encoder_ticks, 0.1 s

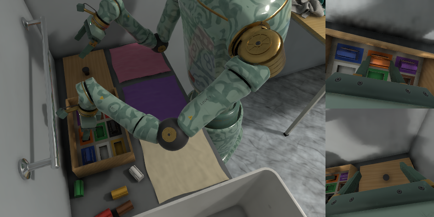R joints 28 3 0 131 143 118 142, 553 -252 177, 76 -1 -65, 0 -100 1, 110. L joints 70 15 -66 78 71 -101 83, 624 70 47, 34 -1 -94, -5 -100 0, 49. Torso joints 228. Base. Camera 503 583 782, -21 -55 -81, -94 35 -1
2362,2084,2050,3539,3671,3391,3663,110,2848,2215,1297,2937,2860,900,2998,49,228,0,0,2048

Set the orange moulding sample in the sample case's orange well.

2362,2083,2050,3539,3670,3391,3663,110,2847,2214,1296,2934,2857,904,2995,45,228,0,0,2048
